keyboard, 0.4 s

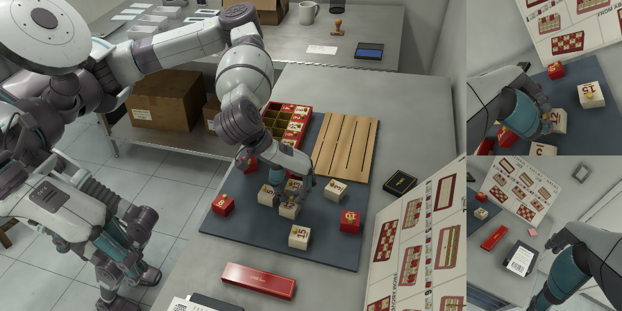R -258 482 345, -1 100 0, 93 1 -36, 119, tips 21 -14 152, 30 130 154, 6 130 155. L 79 703 654, -1 100 0, -100 -1 -2, 15, tips 21 -40 154, 34 -75 154, 9 -76 154. Base. Camera 765, -6 65 76, 100 9 0

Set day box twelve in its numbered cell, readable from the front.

L> f1 x10 thumb 0 -7 -1 index 0 5 0 middle 0 5 0
